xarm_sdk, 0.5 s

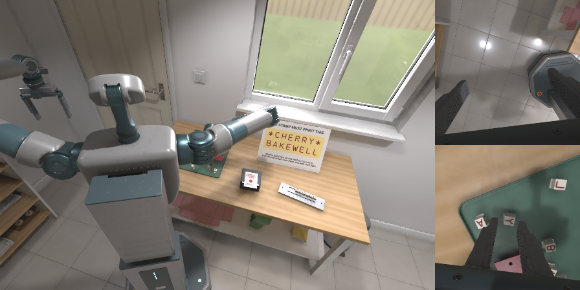R 413 -332 70, 0 0 -100, 83 55 -1, 32. L 475 440 456, 0 0 -100, 0 -100 0, 128. Base. Camera -543 -174 1112, 72 -16 -67, -18 -98 4
right.set_servo_cartesian([413.1, -331.6, 70.0, -179.7, 0.1, 123.6])
right.set_gripper_position(211)
left.set_servo_cartesian([475.3, 440.4, 456.1, 180.0, 0.1, 0.0])
left.set_gripper_position(850)
base.move(0.0, 0.0, 0.0)

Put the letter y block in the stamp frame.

right.set_servo_cartesian([414.8, -327.5, 60.5, -180.1, 0.0, 123.5])
left.set_servo_cartesian([474.5, 439.9, 456.6, 180.0, 0.0, 0.0])
base.move(0.0, -0.1, 0.0)
